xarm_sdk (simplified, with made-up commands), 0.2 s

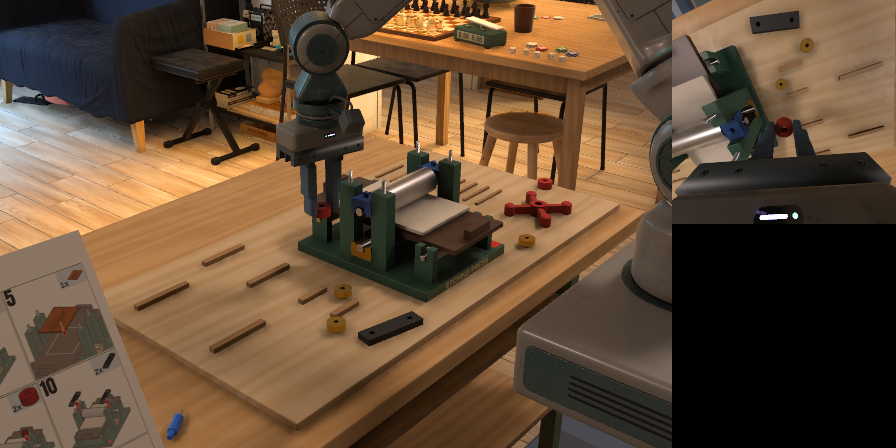R 523 150 140, 1 0 -100, 24 97 0, 25. Base. Camera -227 935 615, 61 -67 -42, -74 -67 -2
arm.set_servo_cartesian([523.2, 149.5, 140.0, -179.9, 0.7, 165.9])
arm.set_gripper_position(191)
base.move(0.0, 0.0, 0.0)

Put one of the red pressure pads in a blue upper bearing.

arm.set_servo_cartesian([514.1, 121.1, 182.1, -179.9, 0.7, 171.4])
arm.set_gripper_position(0)
